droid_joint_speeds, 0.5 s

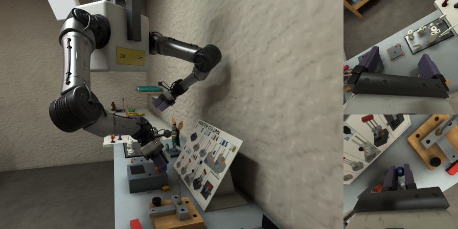R joints 37 35 -107 114 -9 -73 -85, 306 -101 151, 56 12 -82, 21 -98 0, 19. L joints 78 -14 144 141 -90 -59 65, 57 278 322, -65 -40 -64, -20 91 -37, 94. Torso joints 699. Camera 725 -807 505, -46 87 -18, 88 47 0

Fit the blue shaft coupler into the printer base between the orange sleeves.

[-0.08, -0.05, -0.31, 0.12, -0.29, 0.14, -0.30, 1.00, 0.00, 0.00, 0.00, 0.00, 0.00, 0.00, 0.00, 0.00, 0.000]
